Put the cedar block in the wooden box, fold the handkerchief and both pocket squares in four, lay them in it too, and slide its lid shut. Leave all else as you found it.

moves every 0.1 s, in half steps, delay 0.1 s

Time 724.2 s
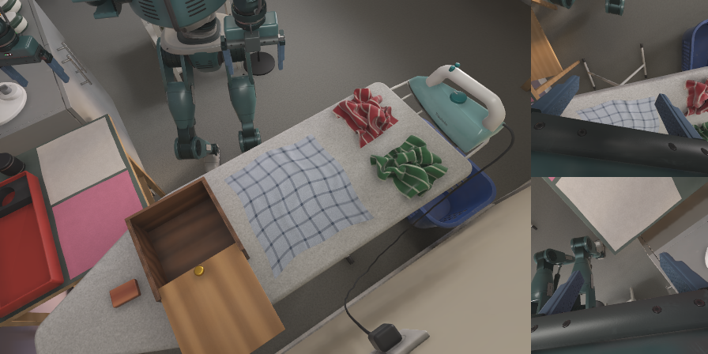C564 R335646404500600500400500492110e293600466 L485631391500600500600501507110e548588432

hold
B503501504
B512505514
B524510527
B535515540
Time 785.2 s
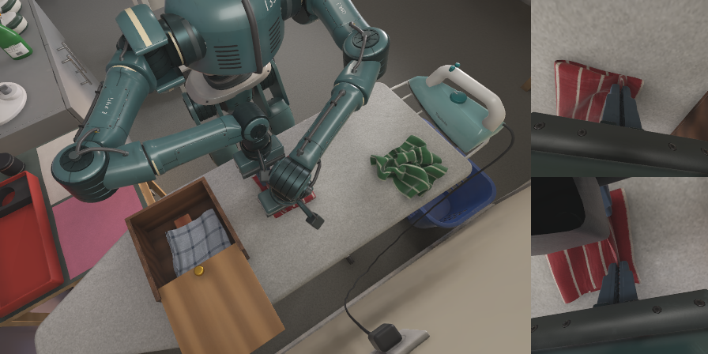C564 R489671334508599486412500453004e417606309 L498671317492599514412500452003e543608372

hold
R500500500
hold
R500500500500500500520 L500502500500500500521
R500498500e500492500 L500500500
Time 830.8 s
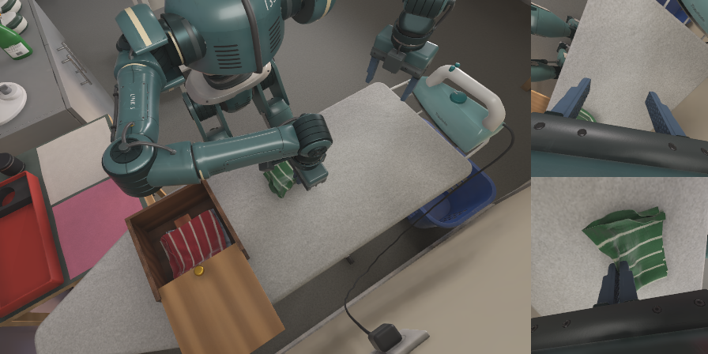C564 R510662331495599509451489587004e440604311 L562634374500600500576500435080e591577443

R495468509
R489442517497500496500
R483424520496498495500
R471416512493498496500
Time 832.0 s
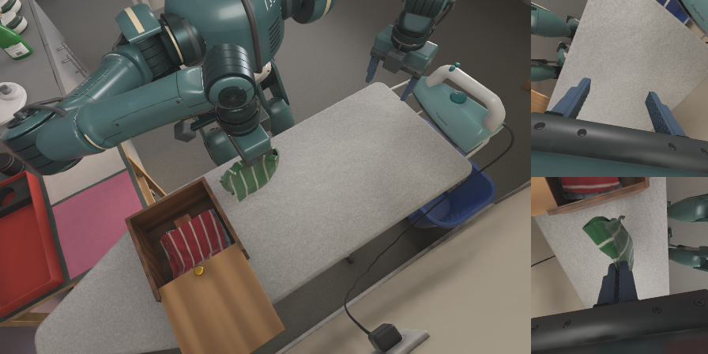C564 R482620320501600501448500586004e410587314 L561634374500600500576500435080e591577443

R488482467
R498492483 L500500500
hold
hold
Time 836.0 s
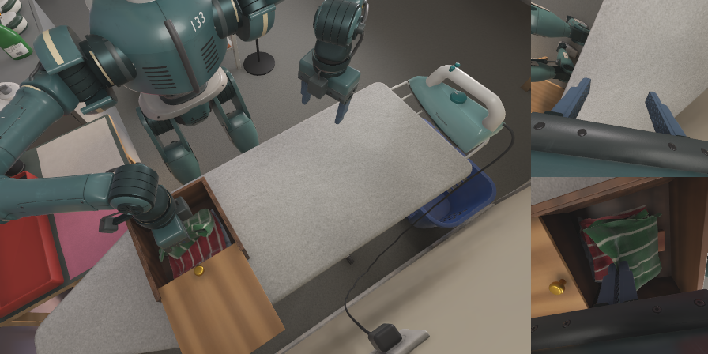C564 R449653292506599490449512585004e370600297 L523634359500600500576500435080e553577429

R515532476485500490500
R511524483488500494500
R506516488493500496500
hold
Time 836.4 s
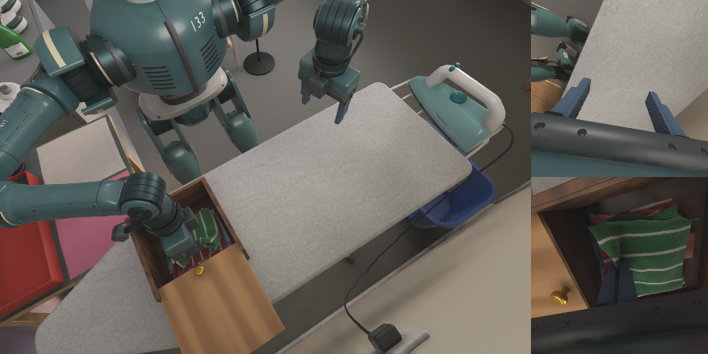C564 R451659287511598481450522584004e370603297 L523634359500600500576500435080e553577429

hold
hold
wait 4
R502496501500500500515 L483504493498492504500
R499494502 L462508487495482509500
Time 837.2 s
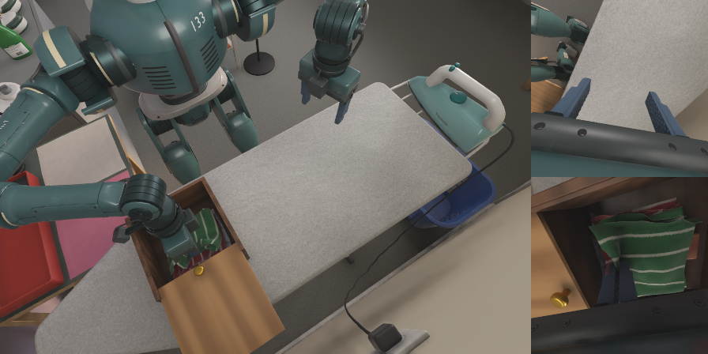C564 R451658287511598481450522584008e370603297 L522634359499600499577500437080e553577428

R499494502 L432514478490470515500
R498492504500500500503 L409520471487460520500e492490476
R497486505 L394522465485454524500e488484467
R495478504500496500507 L387522461483450527500e485482460
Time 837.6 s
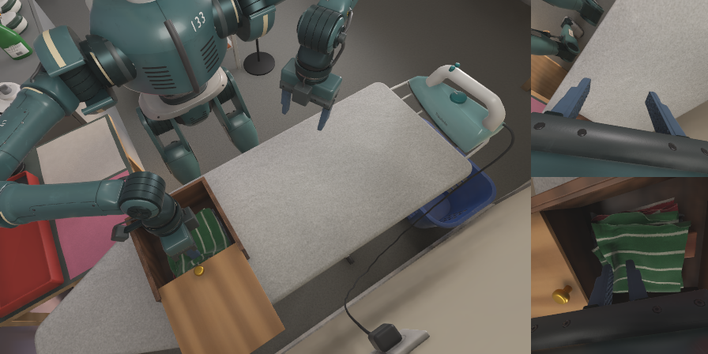C564 R451656288511597481450522584020e369602297 L504638353487599489591508460080e551575423

R499464502501482503500 L383524461483448527500e478478455
R502454496501466507507 L384524462483448527500e469472448
R505452491500446513500 L387522461482450527500e456460441
R509456487501430516504 L392520461482450527500e429436438
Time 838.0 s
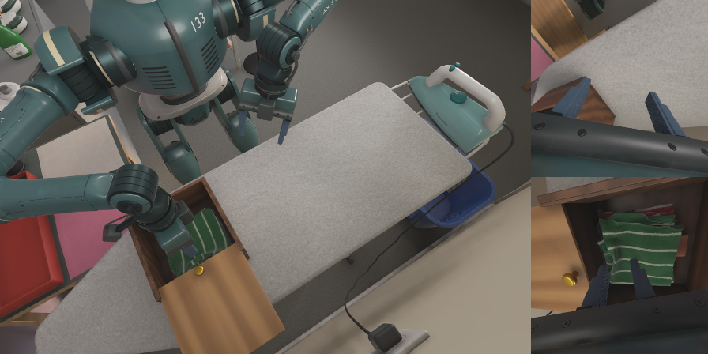C564 R451648288511598483434520573034e370598297 L482643346477593473597522491080e544568411

R510468485503432515500 L407516467485458524500e403422447
R507478486503444511500 L425514474488466519500
R507482486503450508500 L437512478490470515500e416456458
R511484483503448508503 L436514480490472515500e453498444
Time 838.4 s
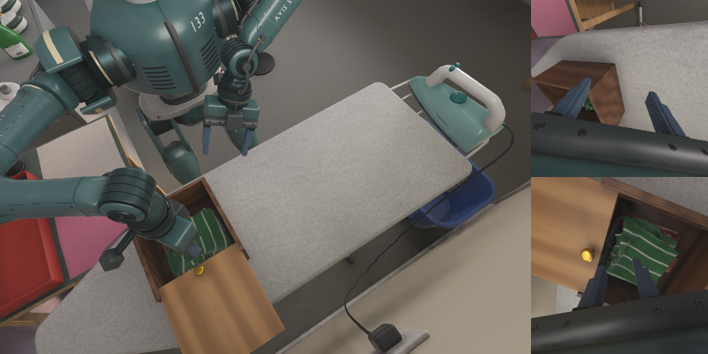C564 R453642285508599490407511535038e375596297 L463647340473586457592537516080e524554400

R514486478503442508500 L427518475489468517500e488544419
R516490474503438508500 L423518471488464519500e497576402
R518490471504434509500 L423518466487464520500
R520488470506426510500 L426524464488468519500
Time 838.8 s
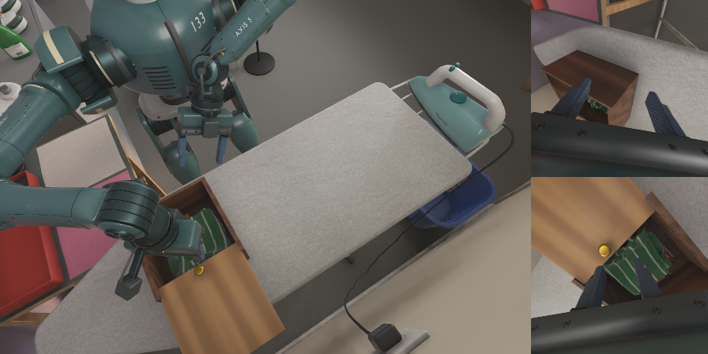C564 R456639280505600495400505492041e381596296 L447651335475579444580549534080e519566381

R517490473504432509500 L441532462491478513500e464574422
R511494479503450506500 L465536464496488507500e485578442
R509496487501472503500 L484534471e499566463
R505498496500488500500 L492526480e504548479
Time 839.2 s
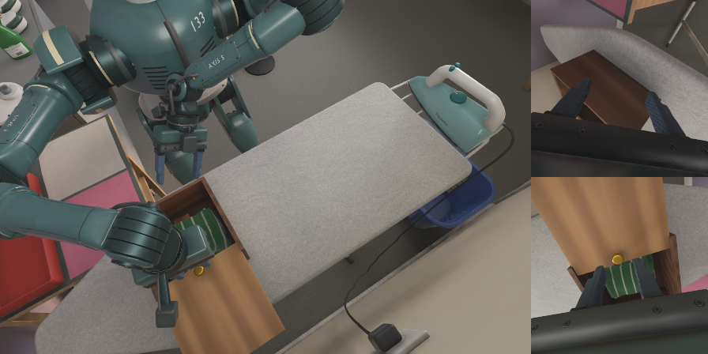C564 R459637274501600500413500451041e388596296 L436657327477575437570557543080e514582368

L497516489e503528490
hold
hold
hold
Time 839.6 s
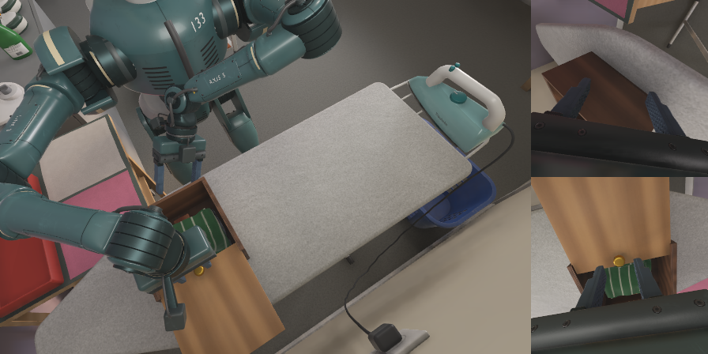C564 R459637274501600500414501448041e388596296 L435660325477574437570557542080e514585367

hold
R500510500499500502497 L505500494
R499520502499500502494 L508500489
R500534504 L513500484
R499542506502500501496 L515500481
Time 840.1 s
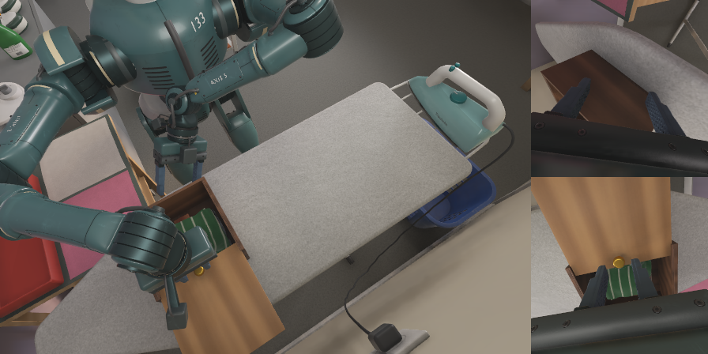C564 R459639275500600499414500448035e388598296 L436660324477574437570557542080e516585367

R500536504 L514500482
R499522502500500500484 L509500487
R499510502 L506500492
L503500495
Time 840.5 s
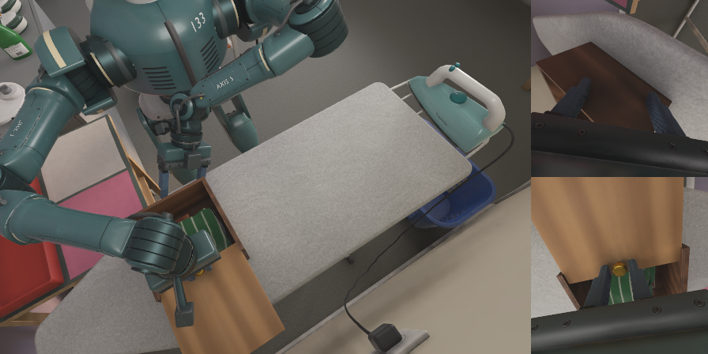C564 R459646275500600500414500448020e387600295 L438660320477575437570557542080e518586368

hold
hold
R499502502500500500490
R499502502500500500490
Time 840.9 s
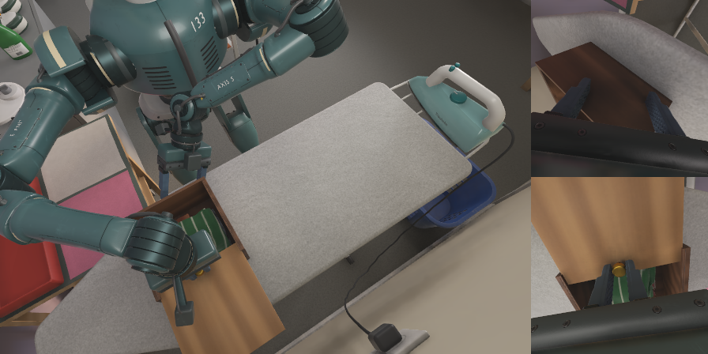C564 R459646275500600499414500448019e387600295 L438660320477575438570557542080e518586368

R500502500502500501491
hold
R499502502
R495502509
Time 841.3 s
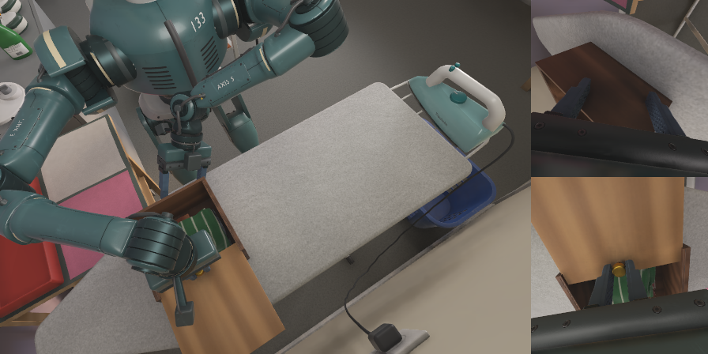C564 R459646275500600500414500448019e387600295 L438660320477575438570557542080e518586368

R491502518
R481502533
R473502547e465492502
R469502556
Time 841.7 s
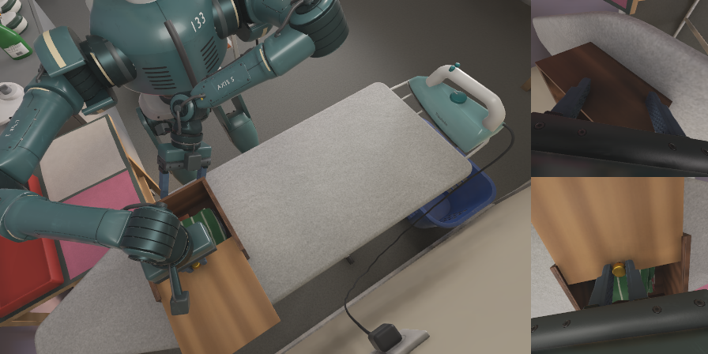C564 R455646281500600499414500449019e382600295 L438660320477575438570557542080e518586368

R467500559
R467500559
R467500559
R468500560
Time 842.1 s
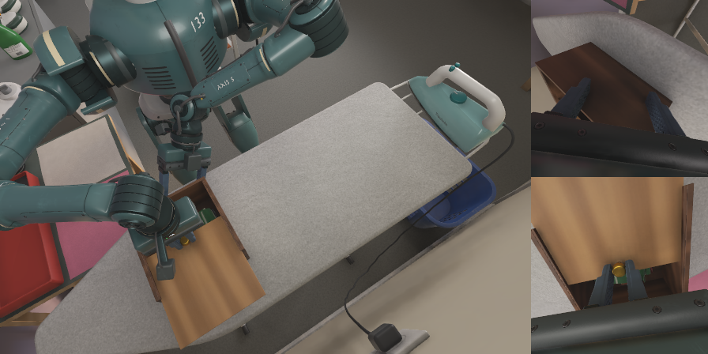C564 R448646293500600499414499449019e374599296 L438660320477575438570557542080e518586368

R468500560
R468498560
R469498558
R476498546
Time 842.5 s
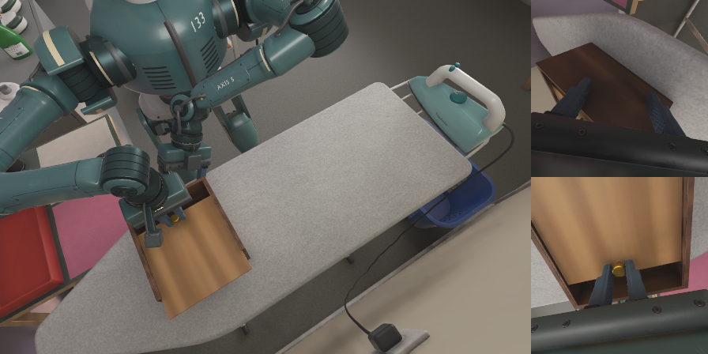C564 R441646306499600499414499449019e367600298 L438660320477575438570557542080e518586368

R483498532
R491498518
hold
hold
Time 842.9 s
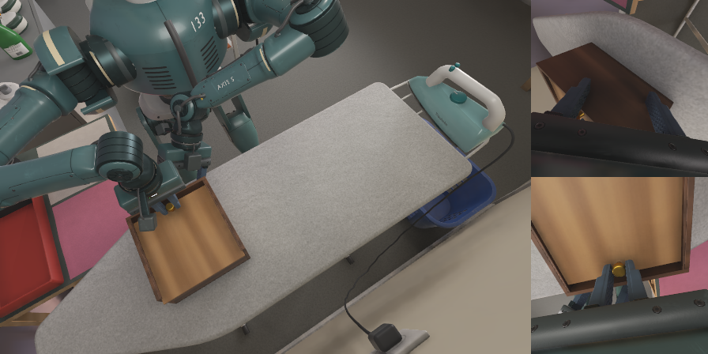C564 R439646308499600499414499449019e365600298 L438660320476575438570557542080e518586368

hold
R499498506
R497498510
R494498512
R494498512e492494503
R494498512e494492503
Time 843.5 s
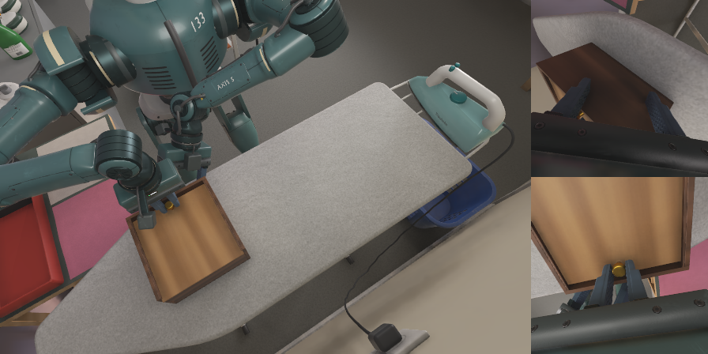C564 R438646310499600499414499449019e365599299 L438660320476575438570557542080e518586368

R493498514
R494498515
R492498516 L505498494
R501498498502500501500 L501500498500500500500
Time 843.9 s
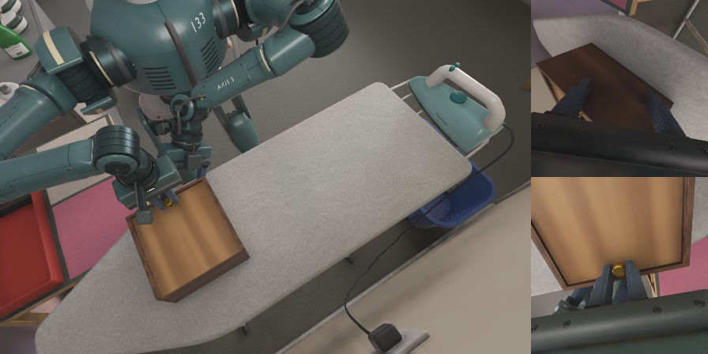C564 R437646311500600499414499449019e364599299 L438660321476575438571557541080e518586368

L504500497500498500500
hold
hold
hold
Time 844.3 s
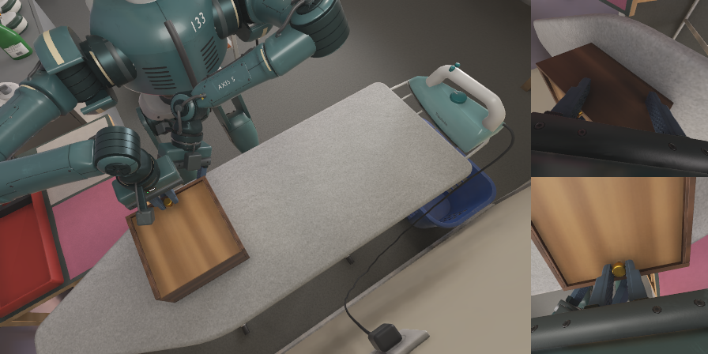C564 R437646311499600500414499449019e364599299 L438660321476575438571557542080e518586368

hold
R502498501501500498506 L497496505
R502498501501500498512 L497492514
L500484530504500500500
R500500500500500500514 L511474540509498500500
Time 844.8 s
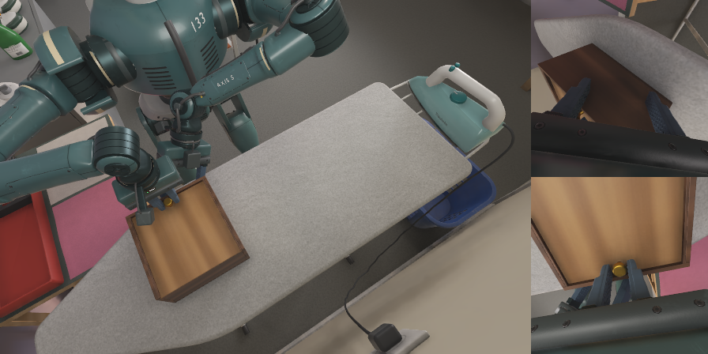C564 R438646311500600500414500449031e364599299 L438659324476576439571557542080e518584369

R500498500 L530464545518496500500
R500496500 L549456548524496501500e545448560
R500484500 L563450549531496501500e557452573
R496470500 L567448549535496502500e560470574
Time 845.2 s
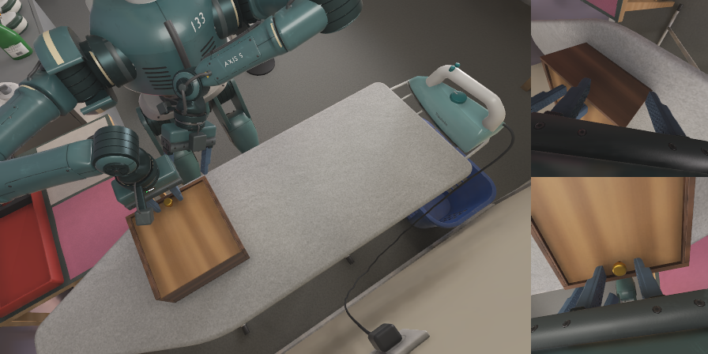C564 R438645311500600500414500449042e364599299 L446651333477583449569550551080e527575380

R481458497 L570448548535496502500e561488573
R465452493 L569448550536496501500
R443454488 L565448548536496501500
R425460483 L561452543533498502500
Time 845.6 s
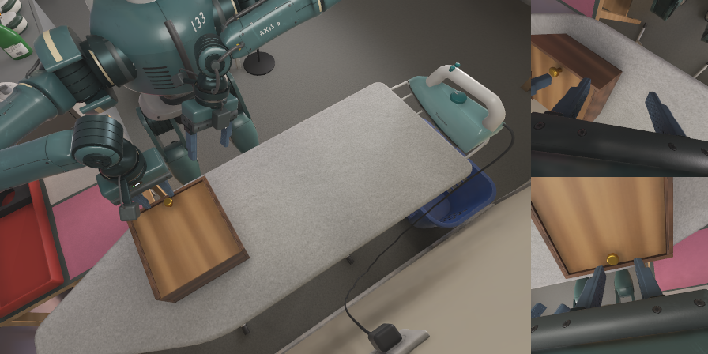C564 R432636310500600500414500449042e357596302 L461639343478593471567536565080e540574395

R416464483 L549464532524498501500
R416466483 L532478521516498499500
R420466485 L515488510
R426468486 L505496503503500499500
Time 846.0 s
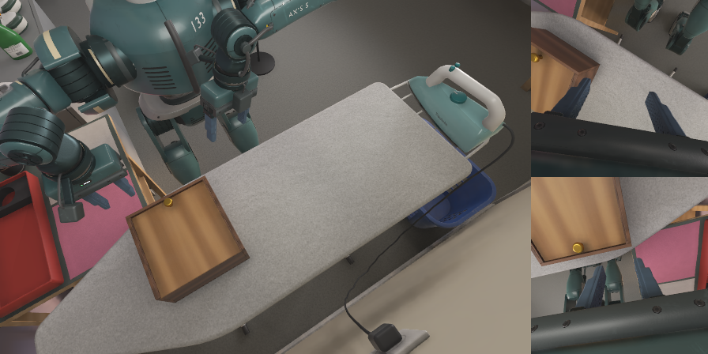C564 R414628307500600500414500449042e342599310 L470632349478596485566526571080e544575401

R443476488 L500500500502500501500
R463486492
R484494496
R496498500
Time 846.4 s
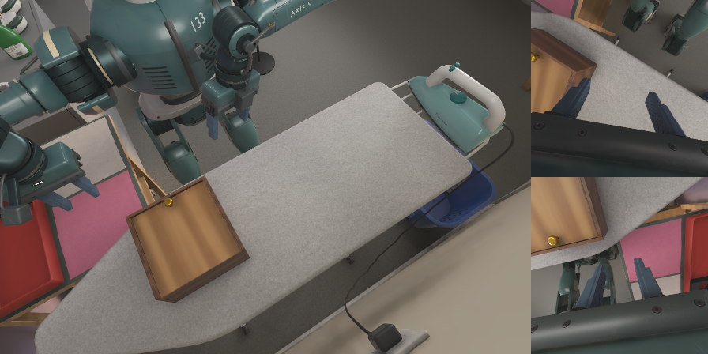C564 R404624305500600500414500449042e336601314 L470632349478597487566525571080e544575400

hold
R500500500
hold
hold
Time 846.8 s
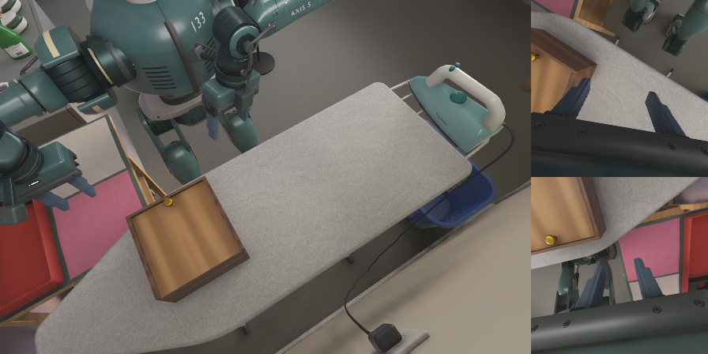C564 R403624305500600500414500449042e336601314 L470632349478597486566525571080e544575400

hold
hold
hold
hold
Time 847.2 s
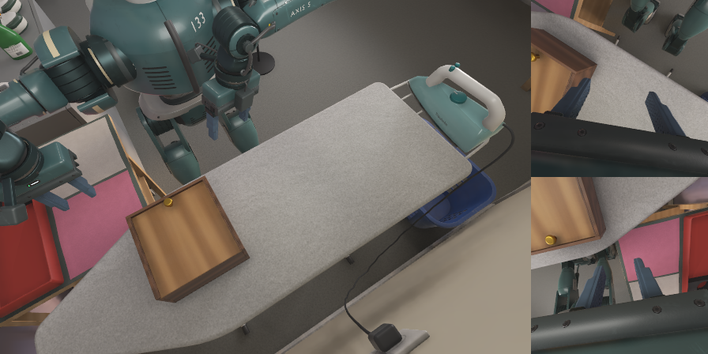C564 R403624305500600500414500449042e336601314 L470632349478597486566525571080e544575400

done
